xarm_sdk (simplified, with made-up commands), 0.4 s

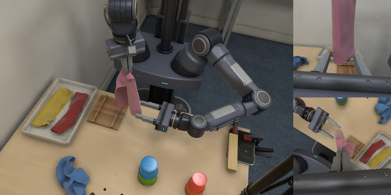R 466 -26 391, -1 6 -100, 64 -77 -6, 3. L 458 29 184, 0 -100 1, -100 0 0, 55. Base. Camera 1049 193 988, -63 -16 -76, -31 95 6
right.set_servo_cartesian([465.6, -26.0, 391.3, -176.7, -1.9, 39.5])
right.set_gripper_position(20)
left.set_servo_cartesian([457.9, 28.8, 184.3, -32.1, -89.6, 122.1])
left.set_gripper_position(428)
base.move(0.0, 0.0, 0.0)

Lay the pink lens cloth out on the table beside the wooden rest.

right.set_servo_cartesian([465.5, -25.9, 391.4, -176.7, -1.9, 39.6])
right.set_gripper_position(27)
left.set_servo_cartesian([458.5, 17.6, 184.7, -32.9, -89.6, 123.0])
base.move(0.0, 0.1, 0.0)
